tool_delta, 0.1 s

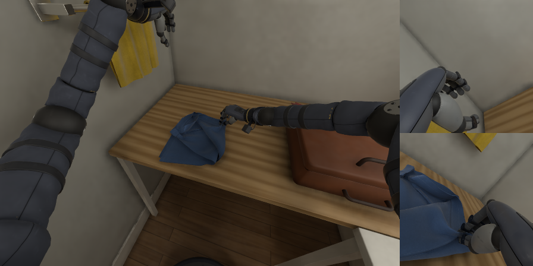R 109 456 561, -35 88 33, -65 -48 59, 0, tips 14 40 125, 22 51 126, 2 50 125, -12 47 122, -28 49 109. L -108 106 610, 14 83 54, -21 56 -80, 47, tips 15 -16 124, 21 -78 125, 4 -78 125, -13 -78 122, -27 -80 109. Base. Head 6 43. Camera 1298, 0 68 73, 100 0 0

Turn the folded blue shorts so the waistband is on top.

R505508493500498505500t508544473i496474486m503488493r500500500l500500500 L500500500500500500499t500500500i500500500m500500500r500500500l500500500 B500500500
